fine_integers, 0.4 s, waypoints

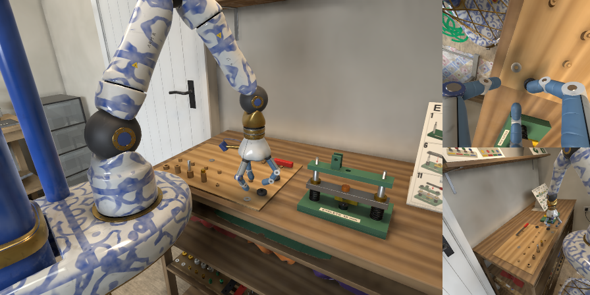R 400 -90 66, 0 0 -100, 100 6 0, 45, tips 0 -37 139, 24 14 133, -25 14 133. Base. Camera -104 -559 464, 59 72 -38, 76 -65 -6
39954,-8997,6581,21577,22815,-35,4549,0,-3656,13901,2367,1357,13277,-2458,1420,13262,0,0,0

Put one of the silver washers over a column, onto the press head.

38730,-7295,2766,21791,22663,54,3371,0,-2777,13433,1860,1024,13042,-1891,1113,13023,-5,-7,-6
